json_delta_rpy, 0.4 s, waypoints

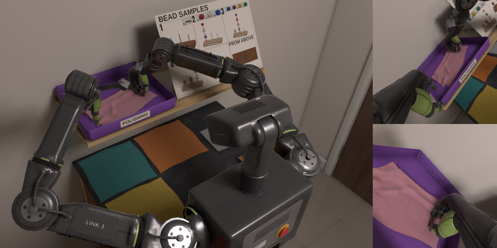R 617 -7 359, -2 1 -100, 95 31 -2, 15, tips 15 31 124, 21 61 125, 4 63 125, -12 64 122, -27 66 109. L 472 217 445, 7 -2 -100, -94 33 -7, 17, tips 15 -24 124, 15 -69 125, 7 -44 75, -10 -40 66, -21 -39 60. Base. Camera -354 470 1119, 62 -44 -65, -56 -82 2

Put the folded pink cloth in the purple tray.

{"right": {"position": {"x": -2.1, "y": -0.4, "z": -4.1}, "rotation": {"roll": -0.4, "pitch": 0.4, "yaw": -1.3}, "grip": 0.22, "thumb": {"thumb_x": 1.0, "thumb_y": -2.0, "thumb_z": 0.0}, "index": {"index_x": 0.4, "index_y": 6.4, "index_z": 1.0}, "middle": {"middle_x": 0.0, "middle_y": 1.5, "middle_z": 1.0}, "ring": {"ring_x": 0.0, "ring_y": -0.1, "ring_z": 0.0}, "little": {"little_x": 0.1, "little_y": -0.2, "little_z": 0.0}}, "left": {"position": {"x": 1.0, "y": 0.0, "z": -0.5}, "rotation": {"roll": 0.0, "pitch": 0.1, "yaw": 0.1}, "thumb": {"thumb_x": 0.3, "thumb_y": -0.3, "thumb_z": 0.1}, "index": {"index_x": -0.1, "index_y": 0.0, "index_z": 0.0}, "middle": {"middle_x": 0.0, "middle_y": 0.0, "middle_z": 0.1}, "ring": {"ring_x": 0.0, "ring_y": 0.1, "ring_z": 0.0}, "little": {"little_x": 0.7, "little_y": 0.0, "little_z": -0.5}}, "base": {"forward": 0.0, "left": -0.1, "turn_left": 0.0}}
